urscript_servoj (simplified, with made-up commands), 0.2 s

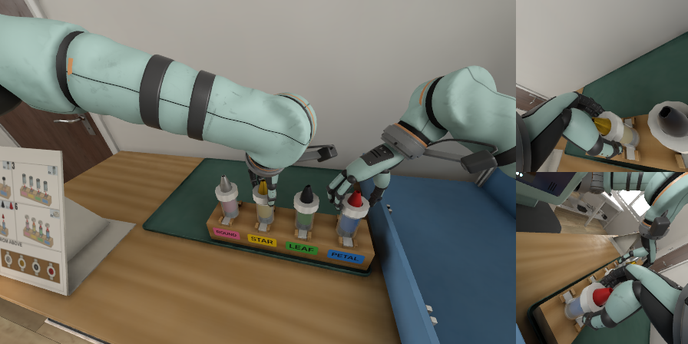R joints 92 51 -45 89 149 -106 -9, 514 -79 1011, 0 1 -100, -26 97 1, 48, tips 13 9 104, 18 70 105, 3 70 105. L joints 145 51 -109 111 123 -99 147, 517 98 1011, 0 0 -100, -82 -57 0, 50, tips 13 -7 105, 17 -69 105, 3 -70 106. Torso joints 149. Base. Head 14 21. Camera 222 22 1276, 79 23 -57, 24 -97 -6
right: servoj([1.6099, 0.8976, -0.7807, 1.5537, 2.6021, -1.8542, -0.1633])
right: rq_move(103)
right: set_thumb([0.013, 0.009, 0.104])
right: set_index([0.018, 0.070, 0.105])
right: set_middle([0.003, 0.070, 0.105])
left: servoj([2.5339, 0.8932, -1.9096, 1.9340, 2.1465, -1.7227, 2.5641])
left: rq_move(97)
left: set_thumb([0.013, -0.007, 0.105])
left: set_index([0.017, -0.069, 0.105])
left: set_middle([0.003, -0.070, 0.106])
set_torso([0.149])
set_base([0.000, 0.000, 0.0000])
set_head([0.2483, 0.3607])

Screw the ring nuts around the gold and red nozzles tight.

right: servoj([1.6119, 0.8968, -0.7831, 1.5520, 2.6039, -1.8583, -0.1628])
right: rq_move(116)
right: set_thumb([0.013, 0.016, 0.104])
right: set_index([0.018, 0.066, 0.105])
right: set_middle([0.003, 0.069, 0.105])
left: servoj([2.5345, 0.8899, -1.9101, 1.9320, 2.1469, -1.7252, 2.5628])
left: rq_move(118)
left: set_thumb([0.013, -0.010, 0.105])
left: set_index([0.017, -0.066, 0.105])
left: set_middle([0.003, -0.067, 0.105])
set_base([0.000, 0.000, 0.0001])
set_head([0.2474, 0.3592])
